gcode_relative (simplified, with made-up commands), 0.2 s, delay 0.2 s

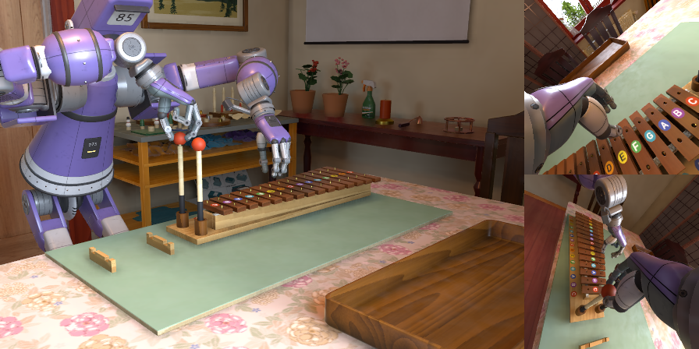R 472 16 252, 0 1 -100, 50 87 1, 21, tips 15 30 124, 23 67 125, 5 65 124, -10 43 56. L 562 229 152, 0 0 -100, -99 15 0, 36, tips 15 -22 125, 24 -73 126, 6 -72 125, -10 -40 66. Base. Camera 1508 -682 448, -71 66 -23, 68 73 0

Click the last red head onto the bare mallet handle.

T1 G91 G1 X0.2 Y-0.5 Z-3.5 A0.0 B0.0 C0.0 S6.3
T2 G91 G1 X0.0 Y0.0 Z0.0 A0.0 B0.0 C0.0 S35.4
